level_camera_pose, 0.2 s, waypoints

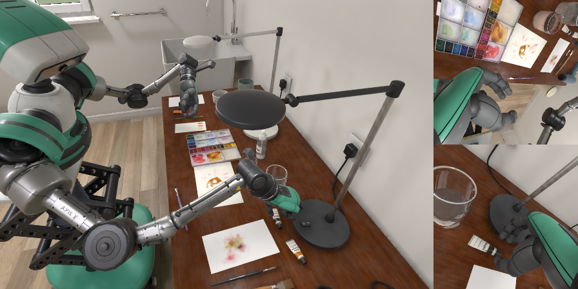R 169 591 395, -1 100 2, 99 1 12, 32, tips 15 23 124, 24 70 126, 6 70 125, -10 40 66, -22 39 60. L -123 439 734, -20 2 -98, -23 -97 3, 28, tips 15 -25 124, 24 -68 125, 7 -68 125, -10 -40 66, -21 -39 59. Camera 654, -2 64 77, 100 3 0
R542648349499600502599501512032t500500500i500500500m500500500r500500500l500500500 L469610433480502402477403503028t500500500i500500500m500500500r500500500l500500500

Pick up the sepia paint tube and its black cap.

R543652348499600502599500512032i500500499 L469610434480502402476403503028t500500501m500501500
